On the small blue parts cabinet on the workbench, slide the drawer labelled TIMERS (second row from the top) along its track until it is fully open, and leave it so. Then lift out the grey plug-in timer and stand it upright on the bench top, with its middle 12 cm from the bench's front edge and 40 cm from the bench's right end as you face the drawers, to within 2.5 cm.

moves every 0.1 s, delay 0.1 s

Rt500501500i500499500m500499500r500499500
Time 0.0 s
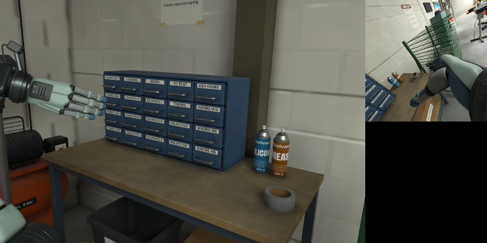C513 R446528416547536581586502449080t513490603i518589604m503590605r489590602l476588586e317553438

R502500504498500500500t500509501i500491501m500491500r500491500l500493504
R507502509496500500500t500511501i500487501m500488500r500488500l500491504
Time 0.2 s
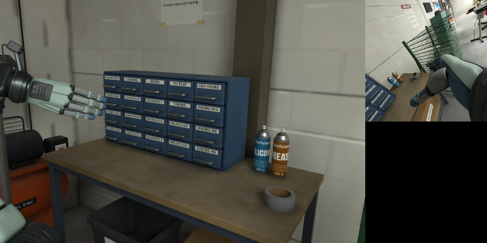C513 R447528416547536581586502449080t513490603i518588605m503589605r489589602l476588586e317553438

R515504518493499500500t500515501i500486501m500488500r500488500l501491504
R523506529489499499500t500513500i500488500m500488500r500488500l501491503
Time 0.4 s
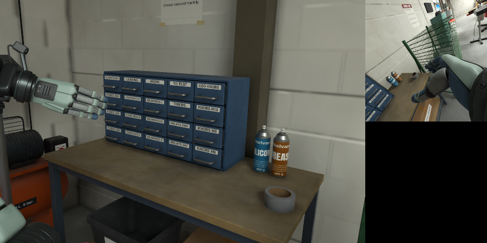C513 R449528418547539579586500449068t513498604i518579605m503580605r489580602l476581589e318553438

R529508538485498499500t500512500i500489500m500488500r500488500l500489502
R531510542483497498500t500510500i500490500m500488500r500488500
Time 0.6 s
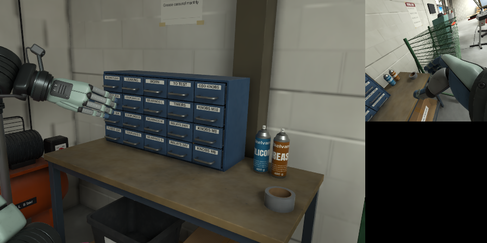C513 R454530425546546576587495450053t513507605i518571606m503574605r490574602l477576591e319551439

R531510545483497497500t500505500i500495500m500495500r500495500l500494500
R530510547483496496500t500504500i500497500m500496500r500496500l500496500
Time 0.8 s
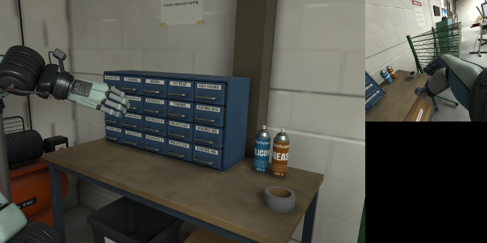C513 R462533435545555570588487454041t513512605i518565606m503567605r490566602l477569592e322549440

R527511547484494495500t500503500i500497500
R526511548485493495500t501517497i500489498m500494499
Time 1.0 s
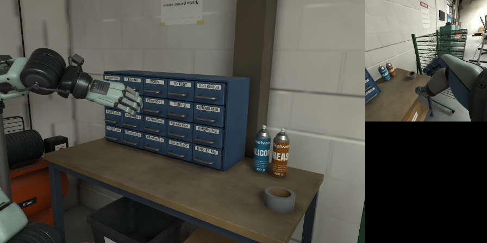C513 R468535445544563564589479459038t513514605i518564606m503565605r490565602l477567592e325547441

R523511549485493494500t500506499i500496499m500498499
R522511551486492493500t500498500i500503500m499500500
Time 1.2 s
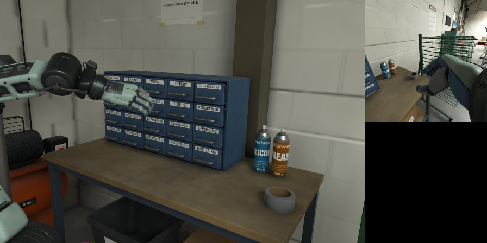C513 R474538455544568559590471467026t513521604i518558605m503562605r490564602l477566592e328544441

R519511552487491492500m500502500
R517511552487491492500m500501501
